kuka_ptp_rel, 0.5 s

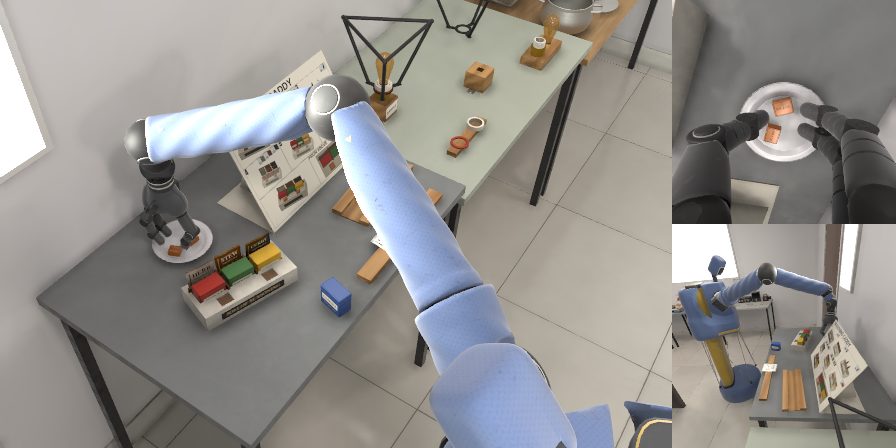R joints -54 131 25 72 -61 32 123, 817 -719 50, 0 0 -100, 97 -26 0, 39, tips 0 -31 177, 15 30 178, -15 30 178. Torso joints 609. Base. Camera 217 375 1333, 12 -68 -72, -98 -18 0

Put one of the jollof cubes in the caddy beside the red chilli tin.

PTP_REL {A1 -0.86, A2 -0.81, A3 0.21, A4 1.04, A5 1.12, A6 -1.30, A7 0.78}
GRIP(32.2)
SET_thumb({thumb_x 0.0, thumb_y 2.7, thumb_z 0.2})
SET_index({index_x 0.0, index_y -1.5, index_z -0.1})
SET_middle({middle_x 0.0, middle_y -1.1, middle_z -0.5})
